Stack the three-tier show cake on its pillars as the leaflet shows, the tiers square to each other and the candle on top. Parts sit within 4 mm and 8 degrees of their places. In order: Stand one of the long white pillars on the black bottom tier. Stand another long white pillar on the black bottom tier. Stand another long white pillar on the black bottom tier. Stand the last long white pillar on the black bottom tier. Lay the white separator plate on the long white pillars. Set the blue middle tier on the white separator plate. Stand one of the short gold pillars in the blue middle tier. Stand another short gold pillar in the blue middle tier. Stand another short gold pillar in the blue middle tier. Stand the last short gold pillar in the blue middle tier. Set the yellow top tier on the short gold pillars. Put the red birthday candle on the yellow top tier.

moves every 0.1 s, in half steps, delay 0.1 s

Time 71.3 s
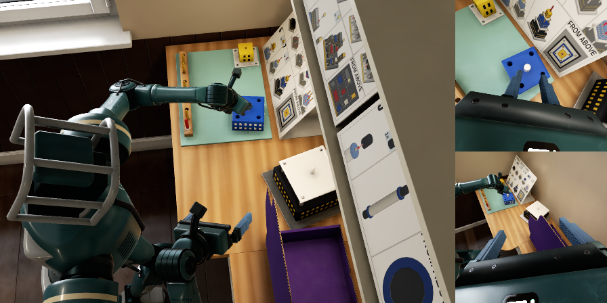C560 R500777372542555572590467473110e488801282 L515870514540581543574499433036e420842502

L500504503
hold
hold
L501508504
L504518512
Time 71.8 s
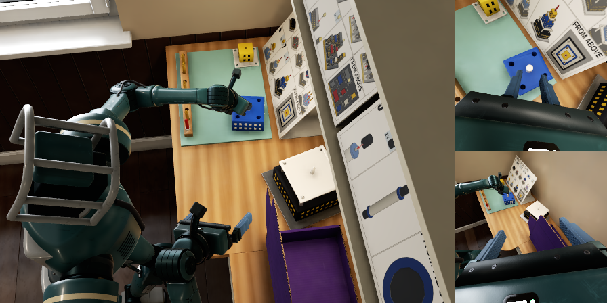C560 R500777372542555572590467473110e488801282 L515872515539581545576500435036e421843501

L510534520
L518542524
L517542522
L513534517
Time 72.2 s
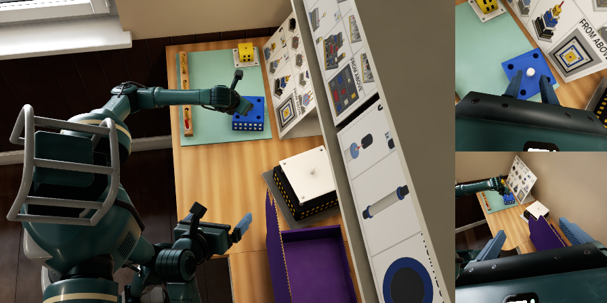C560 R500777372542555572590467473110e488801282 L517878518539581545576500435036e422844500

L510526513
L509520508
L506510505
hold
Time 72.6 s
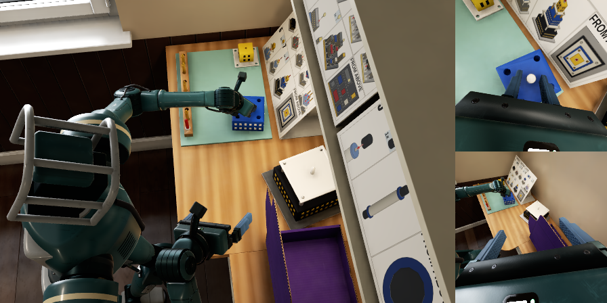C560 R500777372542555572590467473110e488801282 L519884521539581545576500435036e423846499

hold
hold
L498498501500500500474
Le499492506
L500498500
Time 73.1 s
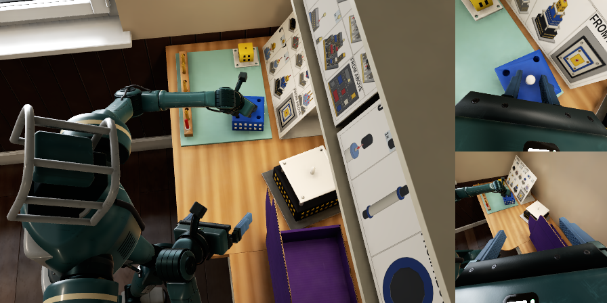C560 R500777372542555572590467473110e488801282 L520884522539581545576500435033e423846499

hold
hold
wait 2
L500486500
L502468499499502498500
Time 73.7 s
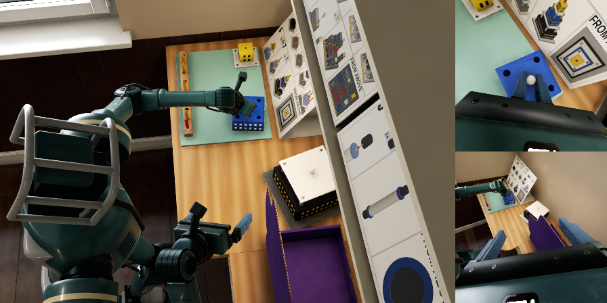C560 R500777372542555572590467473110e488801282 L520884522539581545576500435017e423845499

L507442492499514498500
L514424482500526500500
L524418466500534500500
L535424450500536500500
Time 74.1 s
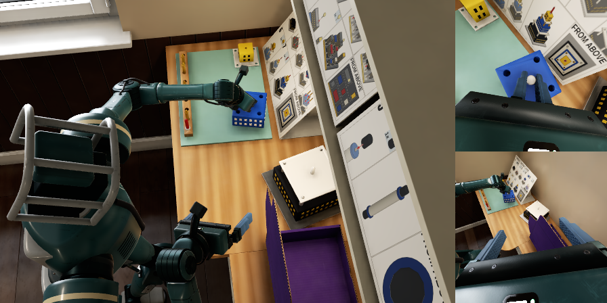C560 R500777372542555572590467473110e488801282 L521873520543581540569499427017e423840502

L544434439500536500500
L547444431500538500500
L550454424499538498500
L552458420499538498500
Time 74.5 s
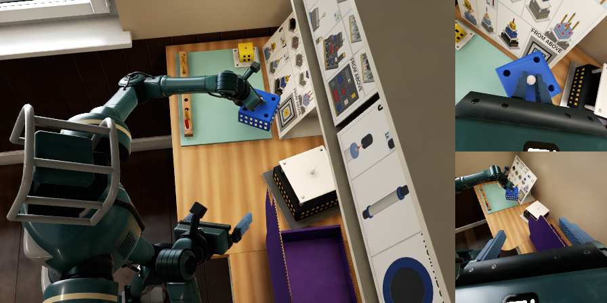C560 R500777372542555572590467473110e488801282 L530859507552581527547500412017e430836504

L552460420500536500500
L550462421500536500500
L550462421499538498500
L550460421499538498500
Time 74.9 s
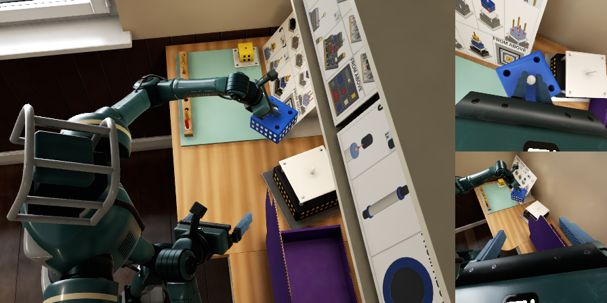C560 R500777372542556572590467473110e488801282 L540851490557581512521500402017e442836500

L549460419500538500500
L549462419500538500500
L547464423500536497500
L542466430500532497500
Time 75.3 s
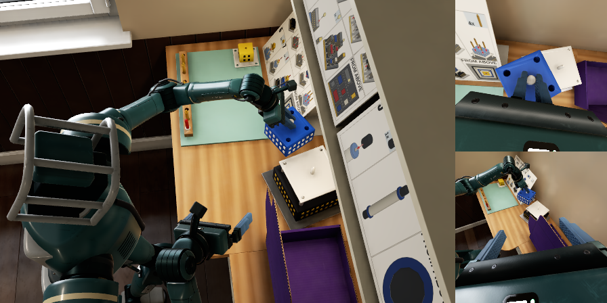C560 R500777372542556572590467473110e488801282 L551843473558581495493499400017e455834494

L531472448500524500500e544490469
L520482467500514500500
L508492484499506498500
L502496496499502498500
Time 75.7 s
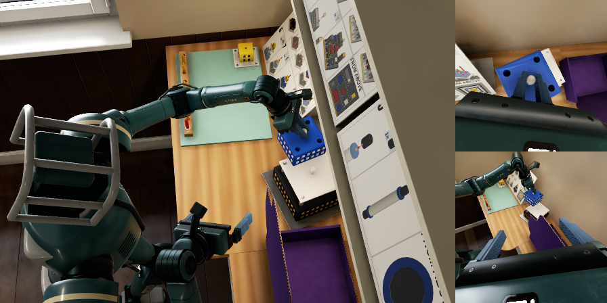C560 R501777372542556572590467473110e488801282 L558837462557581485475500403017e465831488

hold
hold
L505500491
L514500476
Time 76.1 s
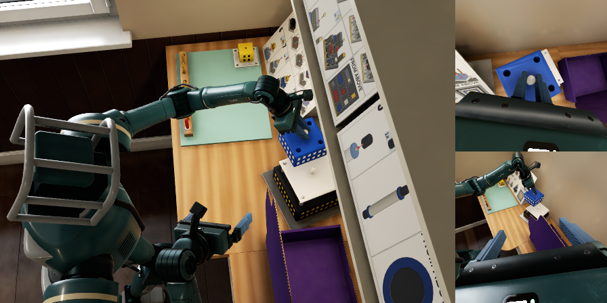C560 R500777372542555572590467473110e488801282 L559837461557580484474499404017e465831487

L527504456
L536510445
L533518447500502500500
L524526459
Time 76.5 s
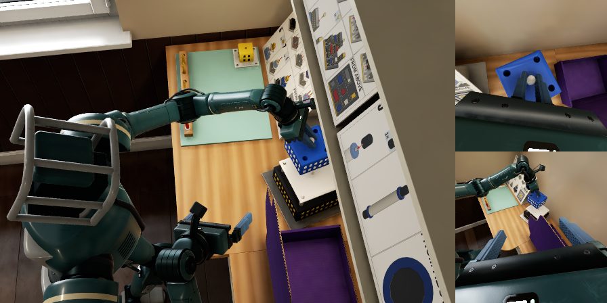C560 R500777372542556572590467473110e488801282 L564838453557580484474499404017e470831482

L511528479
L504526495
L500522500
L500522500
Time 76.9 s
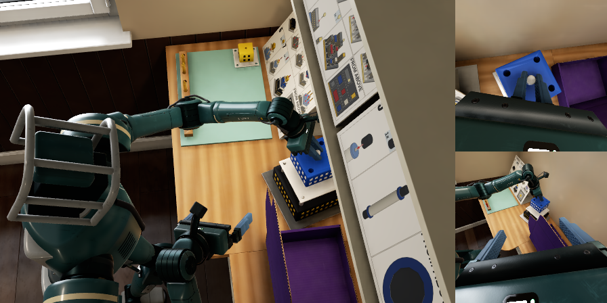C560 R500777372542555572590467473110e488801282 L567844448557580483473499404017e472832478

L500520500
L498520501
L498522501
L500524500
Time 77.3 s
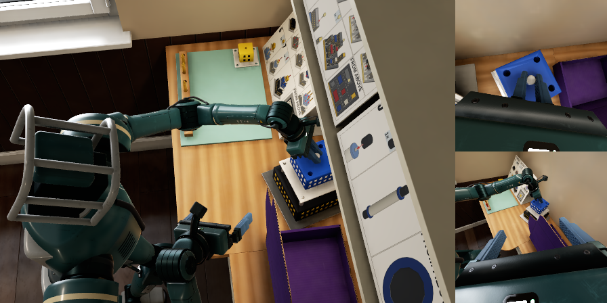C560 R500777372542555572590467473110e488801282 L567848448557580483473499404017e471834478

L500522500
L499518498
hold
L500502500
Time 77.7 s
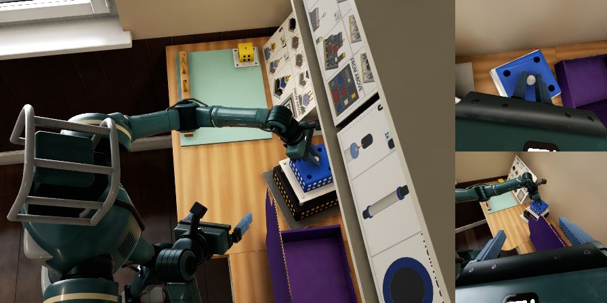C560 R500777372542555572590467473110e488801282 L567853448557580483473499404017e469836478

hold
hold
L500502500500500500519
hold
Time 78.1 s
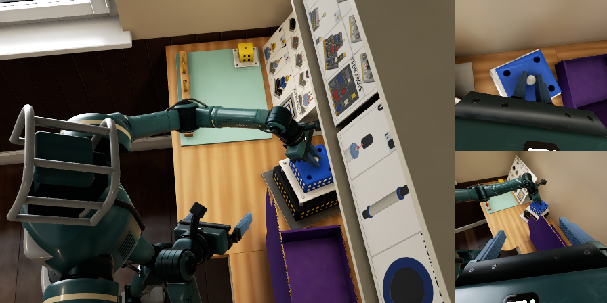C560 R500777372542555572590467473110e488801282 L567854448557580484473500404017e469836478

hold
hold
L498498501
L494484502
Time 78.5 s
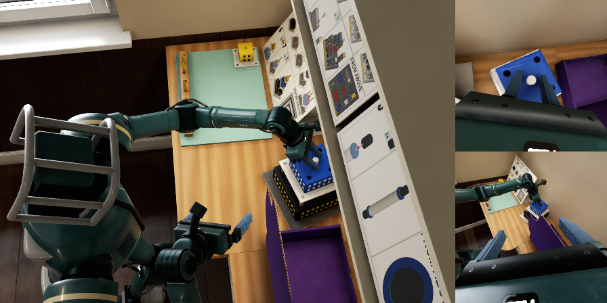C560 R500777372542555572590467473110e488801282 L567854448557580484473500404036e469837478

L490466503500498500500
L482440509500496500500
L470420520500492500500e501480514
L453428544500488500500
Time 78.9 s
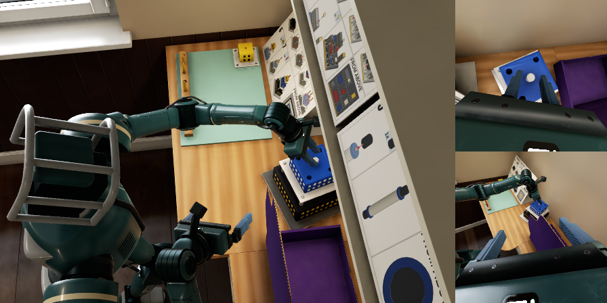C560 R500777372542555572590467473110e488801282 L565847448558580484474500403036e469834480

L436456564500486500492
L428486581498486501500
L426508585498486501500
L428522586500486500500
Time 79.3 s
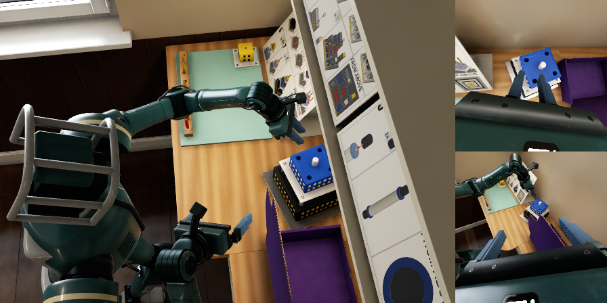C560 R500777372542555572590467473110e488801282 L552836461559580490484499401028e461833489

L428528586500486500500
L426530587501484502500
L426528587501484502500e399490545
L426528585500486500500e397484539
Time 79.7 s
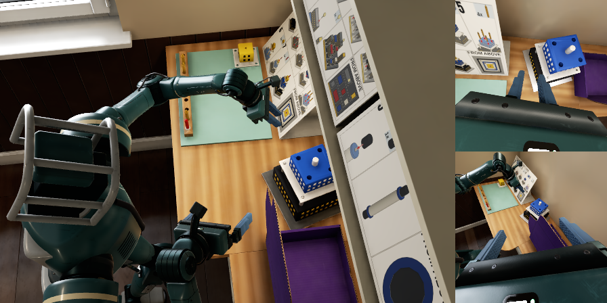C560 R500777372542555572590467473110e488801282 L537841479560580496495499400028e441833502

L426528585500486500500e394478533
L428526583500486500500e402482520
L430526579501486502500e414502503
L428530581501486502500
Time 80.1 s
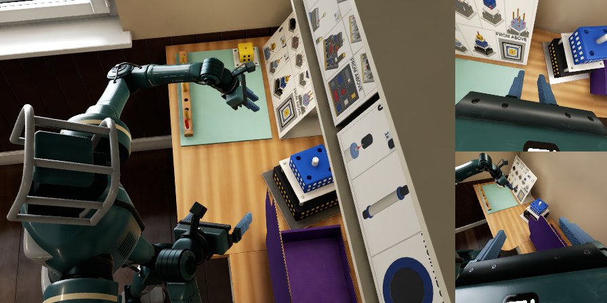C560 R500777372542555572590467473110e488801282 L521847497560580503505499400028e419830509

L426532585500484503500
L424532589500484503500
L423532587501484502500
L422532585500484500500
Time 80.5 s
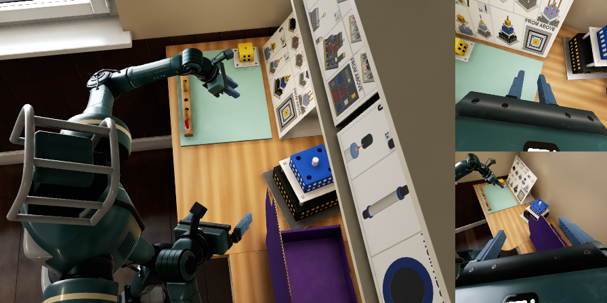C560 R500777372542555572590467473110e488801282 L506852515560580509515499401028e404836504

L423532584498484501500
L425532586500484503500
L425532586501484502500
L425532583500484500500
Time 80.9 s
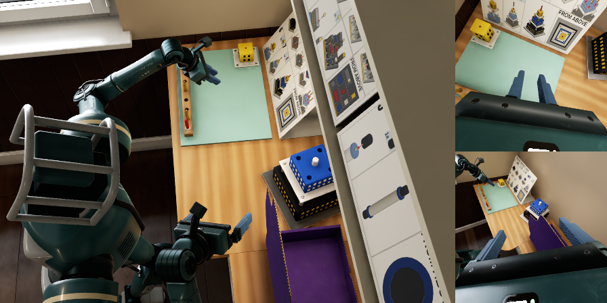C560 R500777372542555572590467473110e488801282 L490858533558580515526499404028e393842498

L425530583500484500500
L425530583501484502500
L425528583501484502500
L425530583498486501500
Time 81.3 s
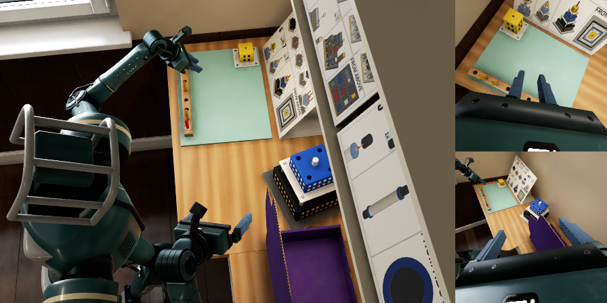C560 R500777372542555572590467473110e488801282 L474864551556580522537500407028e388844494

L427532582500486500500
L433536580500484500500
L443542574500486500500
L466540554501490502500e516504505
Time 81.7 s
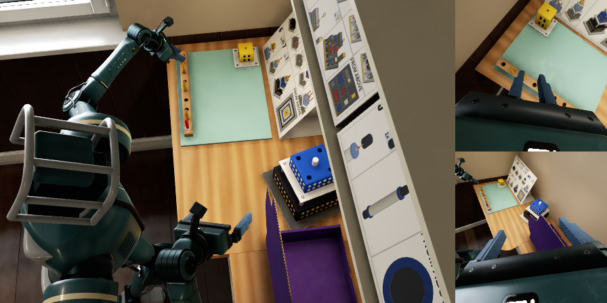C560 R500777372542555572590467473110e488801282 L459871569554580528547499412028e386843494

L485534529501492502500e516508501
L499520511
L501508502
hold
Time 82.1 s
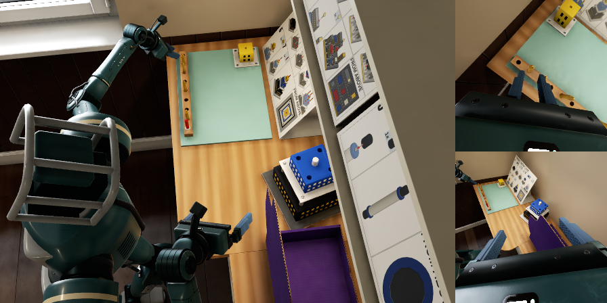C560 R500777372542555572590467473110e488801282 L454878577552580531552499415028e389844495

L500500500
hold
Le514514495
Le533532487
L502502499e543538484
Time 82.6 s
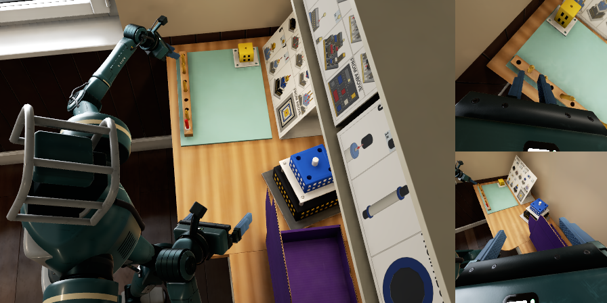C560 R500777372542555572590467473110e488801282 L454878577552580531552500415028e390845494

Le547534486
L502500499e550530487
L502500499e553526487
Le554522488
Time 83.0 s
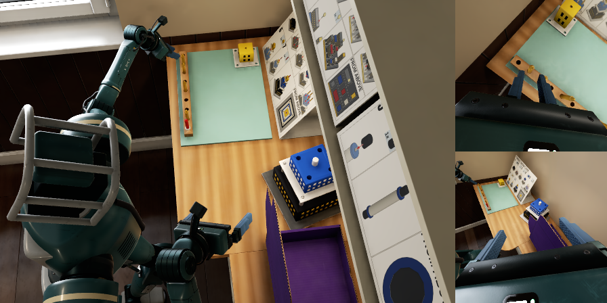C560 R500777372542555572590467473110e488801282 L454878577552580531552500415028e400853491

L502502499e547516492
Le526508495
L502500499500500500500
hold
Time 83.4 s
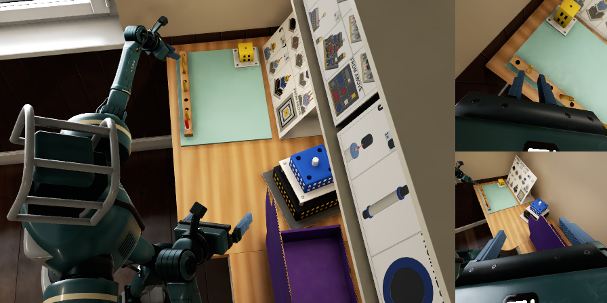C560 R500777372542555572590467473110e488801282 L454878577552580531552500415028e409856489

L500500500
hold
L501502502
L506508505
L513520510500502500500
L521532514
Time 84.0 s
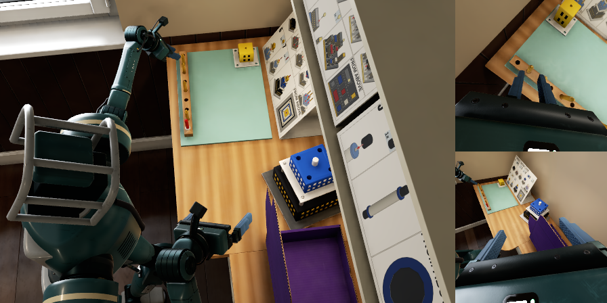C560 R500777372542555572590467473110e488801282 L454879577552580531552500415028e409856489

L525538516
L524536514
L519530511
L513522507
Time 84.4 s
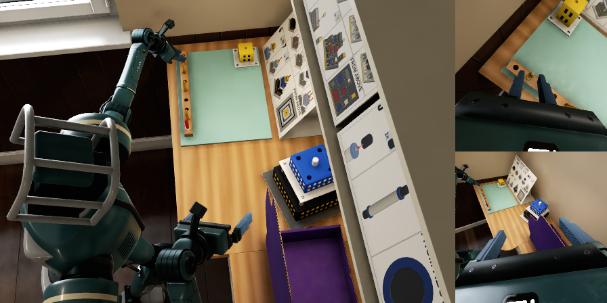C560 R500777372542555572590467473110e488801282 L459886580552580531552499414028e412854491

L509514505500500500481
hold
L501500502
hold
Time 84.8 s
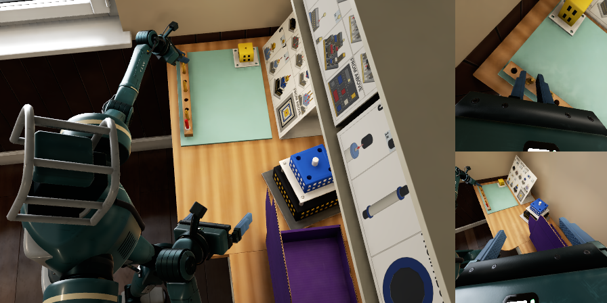C560 R500777372542555572590467473110e488801282 L461890581552580530551499414017e414853492

hold
hold
L500500500500500500496
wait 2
L500484500
L500466500e502498503
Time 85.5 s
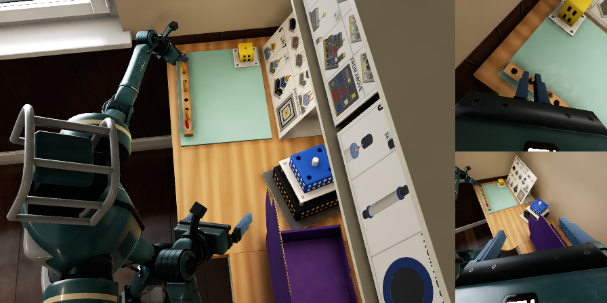C560 R500777372542555572590467473110e488801282 L461889582552580531552499414012e414853492

L502436499500504500500e502490509
L504414495500508500500e498482517
L507398490500512500500e496476521
L514396479500514500500e499476521
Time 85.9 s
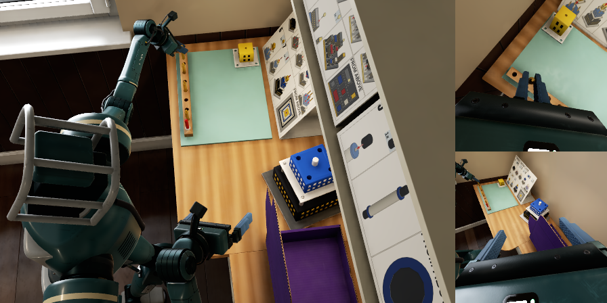C560 R500777372542555572590467473110e488801282 L462874581553580529548500412012e414851494

L525402463499514498500e502482516
L537414446499514498500e506490508
L547434431500516500500
L556454419500516500500e494506495
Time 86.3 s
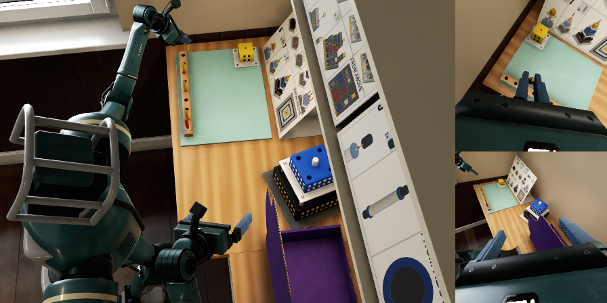C560 R500777372542555572590467473110e488801282 L468855571556580524539500408012e414848497

L561474412499516498500e493512490
L563486408499516498500e503518485
L565490407499516498500e511518484
L565490407499516498500e498506494
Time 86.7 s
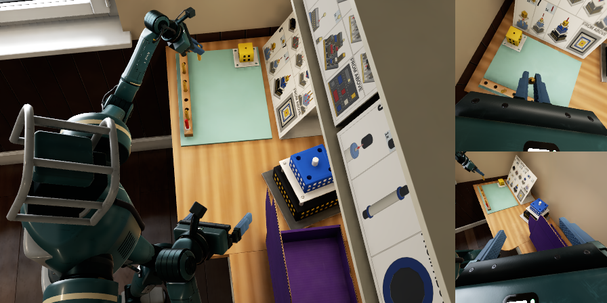C560 R500777372542556572590467473110e488801282 L481849552558580517528500404012e414851495

L564490406497516500500e498502497
L564490406500516500500e510504497
L565490404500516500500e524506494
L564490406499514498500
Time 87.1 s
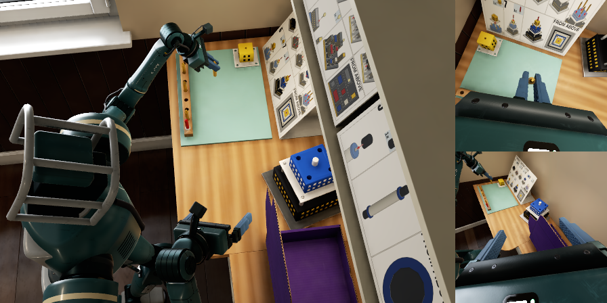C560 R500777372542555572590467473110e488801282 L494847532559580511517500401012e414852494

L563490408499514498500
L563490408499516498500
L565488407500516500500
L564486406500516500500e534482514
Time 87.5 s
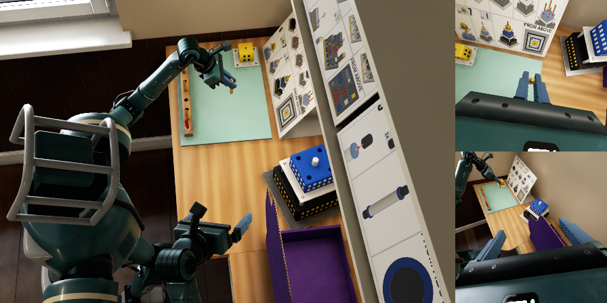C560 R500777372542556572590467473110e488801282 L508845512560580504506500400012e421852493

L562488407499516498500e537480512
L562488407499516498500
L562488407499516498500
L563488408499514498500
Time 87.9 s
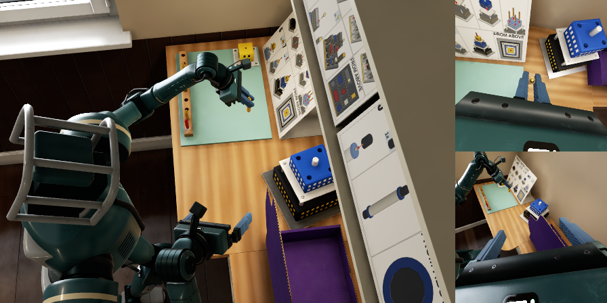C560 R500777372542556572590467473110e488801282 L521842492560580497495500400012e430848495

L565490407499514498500e575496473
L564490406500516500500e579498465
L562488404500516500500e576494461
L562488407499516498500e574490458
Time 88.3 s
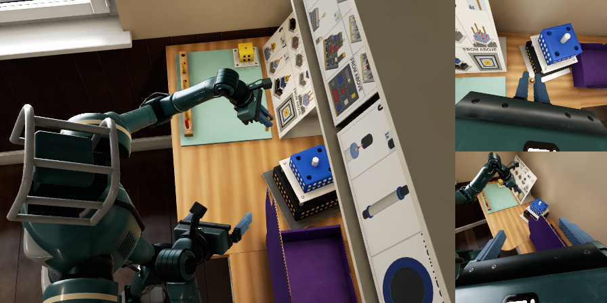C560 R500777372542556572590467473110e488801282 L534840472559580490484500401012e445847490

L562488407499516498500e570488453
L562488407499514498500e568486450
L559488409500514500500e562484450
L552490417500514500500e555484450
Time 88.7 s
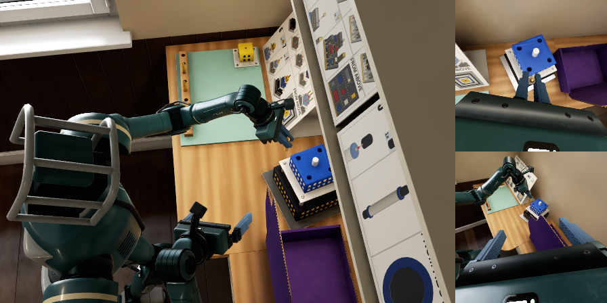C560 R500777372542555572590467473110e488801282 L547838452558580483473499404012e461844481

L539492439499510498500
L525496460499506498500
L511498481
hold
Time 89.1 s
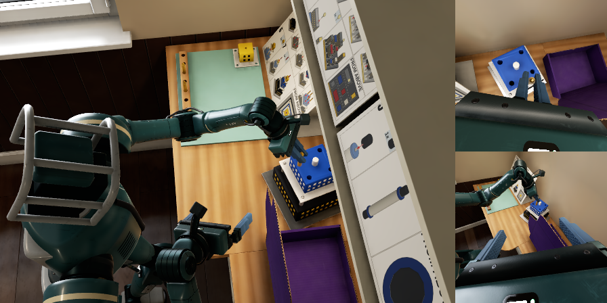C560 R500777372542555572590467473110e488801282 L555837441557580479467499406012e470841472

hold
L511502494
L525506486501500502500
L534520479
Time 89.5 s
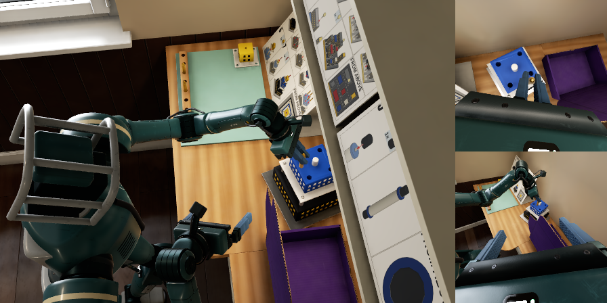C560 R500777372542555572590467473110e488801282 L557837440556580479467499406012e471841472

L536530475
L523534484
L509530495
L500528500
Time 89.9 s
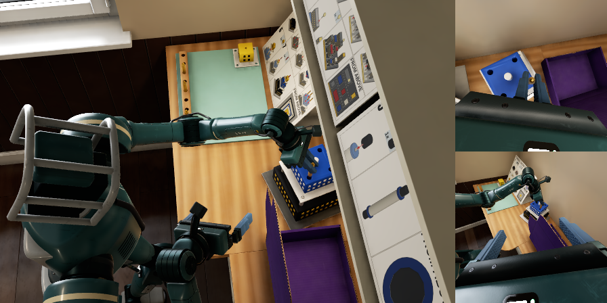C560 R501777372542555572590467473110e488801282 L563843436556580480467499406012e473840467

L498528501
L500532500
L500538500
L500534500
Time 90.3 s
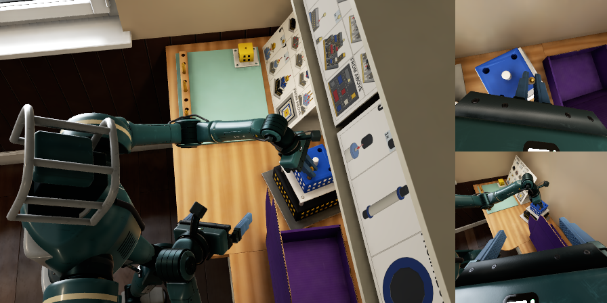C560 R500777372542555572590467473110e488801282 L563849436556580480467499406012e471843468

L500524500
L500512500
hold
hold
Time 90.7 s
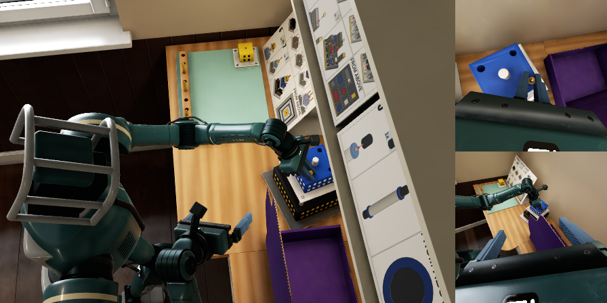C560 R500777372542555572590467473110e488801282 L563854436556580480467499406012e469845468

L500500500500500500516
hold
hold
hold
L498498501
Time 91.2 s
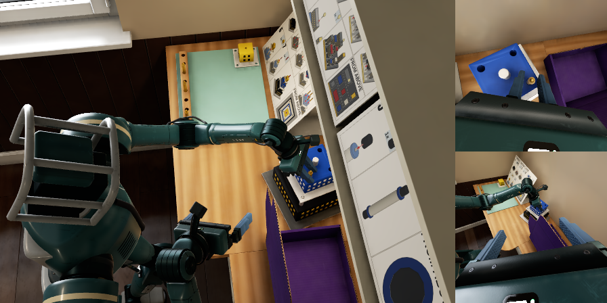C560 R500777372542555572590467473110e488801282 L563854436556580480467499406028e469845468

L494486502e502500496
L490468503
L483440508500496500500
L474422522500490500500
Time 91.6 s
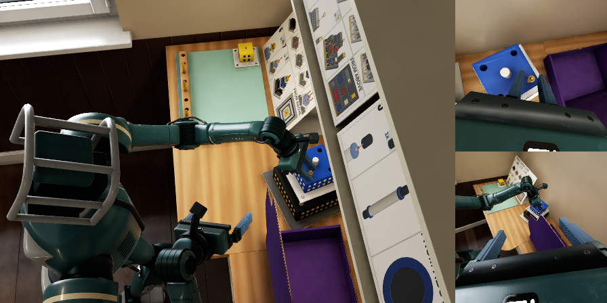C560 R500777372542555572590467473110e488801282 L561851436556580480467499406028e469845468

L456430544500486500500e494474548
L442452565500482500500e470484563
L433484580500482500500
L429508585500482500500
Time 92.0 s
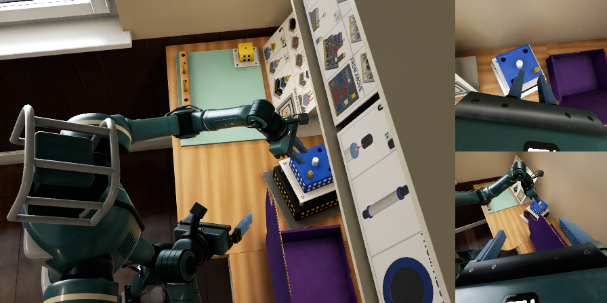C560 R500777372542555572590467473110e488801282 L553837445558580485476500403028e468840477

L430522587501482502500
L430526587501482502500e419520549
L430530587500482500500e413520544
L430530587500480500500e406516542
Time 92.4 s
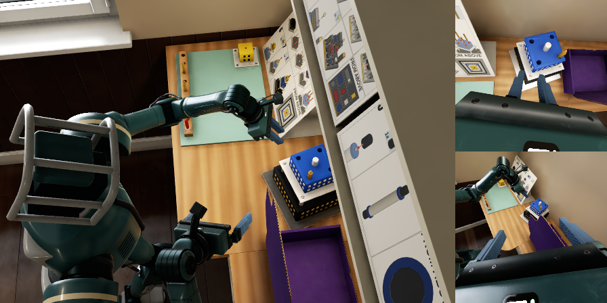C560 R500777372542555572590467473110e488801282 L538839463560580494489500401028e452844488

L430530587500480500500e405508538
L430530587500482500500e404506529
L430528587501482502500e405508518
L430528587501482502500e411510506
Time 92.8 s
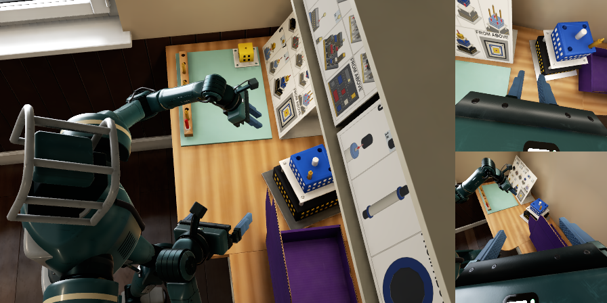C560 R500777372542555572590467473110e488801282 L523846481561579502503500400028e431847496

L429528585500480500500e415514498
L429530585500480500500e420518488
L430530587501480502500e429520479
L429530588501482502500e436520473
